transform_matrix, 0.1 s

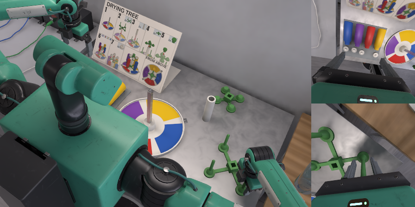R 381 -435 43, -1 -1 -100, -70 -72 1, 44. L 422 355 285, 1 -1 -100, 2 -100 1, 110. Base. Camera -237 -396 1141, 54 31 -78, 54 -84 4
right matrix: 0.717 -0.697 -0.009 0.381 -0.697 -0.717 -0.008 -0.435 -0.001 0.012 -1.000 0.043; gripper: 0.044
left matrix: 1.000 0.024 0.012 0.422 0.024 -1.000 -0.011 0.355 0.012 0.012 -1.000 0.285; gripper: 0.110
base: 0.000 0.000 0.000

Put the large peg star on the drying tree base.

right matrix: 0.717 -0.697 -0.010 0.381 -0.697 -0.717 -0.008 -0.435 -0.002 0.012 -1.000 0.043; gripper: 0.004
left matrix: 1.000 0.024 0.012 0.423 0.024 -1.000 -0.013 0.355 0.012 0.013 -1.000 0.285
